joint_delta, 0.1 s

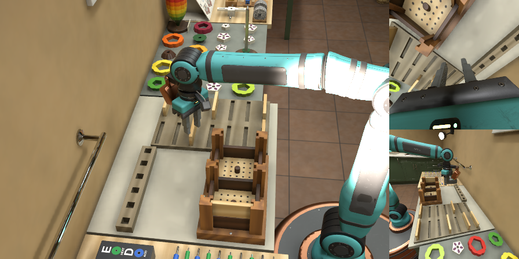R joints 35 -8 105 1 83 25, 485 -289 988, 0 1 -100, 87 50 1, 34. Camera 723 760 1928, -17 -73 -66, -96 27 -5

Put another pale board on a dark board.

R561543462492489573500
